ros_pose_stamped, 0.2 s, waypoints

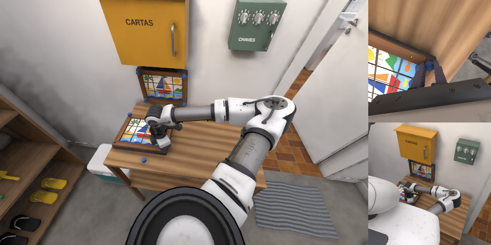R 589 108 51, 1 0 -100, -86 -51 -1, 21. Base. Camera 245 1 636, 65 1 -76, 2 -100 0
pose: {position: {x: 0.5890, y: 0.1083, z: 0.0505}, orientation: {x: -0.868, y: 0.497, z: -0.006, w: 0.001}}
gripper: {position: 0.0208}
base: {forward: 0.0000, left: 0.0000, turn_left: 0.000}

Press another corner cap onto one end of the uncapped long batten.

pose: {position: {x: 0.5901, y: 0.1073, z: 0.0365}, orientation: {x: -0.868, y: 0.497, z: -0.009, w: 0.000}}
gripper: {position: 0.0000}
base: {forward: -0.0004, left: -0.0002, turn_left: 0.000}
